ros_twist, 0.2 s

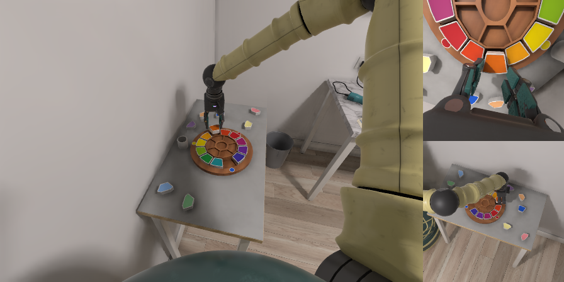R 764 -239 72, 9 -3 -100, 28 96 0, 48. Base. Camera 128 -25 609, 68 -22 -70, -30 -95 0

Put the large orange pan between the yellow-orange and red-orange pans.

twist: {linear: {x: -0.001, y: 0.004, z: -0.006}, angular: {x: -0.04, y: -0.01, z: 0.06}}
gripper: {position: 0.041}
cmd_vel: {linear: {x: 0.000, y: 0.000}, angular: {z: 0.00}}
